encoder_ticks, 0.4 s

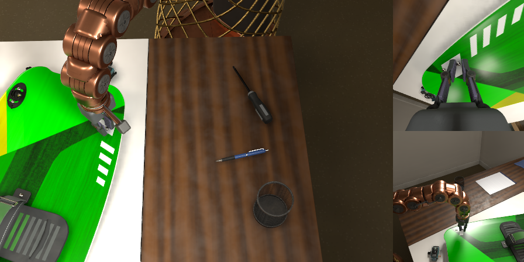R joints -35 32 8 -6 1 35 107, 732 292 63, 0 -1 -100, 100 4 0, 14. Torso joints 589. Camera 954 839 1082, -32 -33 -89, -69 72 -1
1655,2415,2137,1985,2064,2450,3265,14,589

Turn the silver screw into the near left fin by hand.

1686,2394,2110,2006,2043,2443,3288,49,598
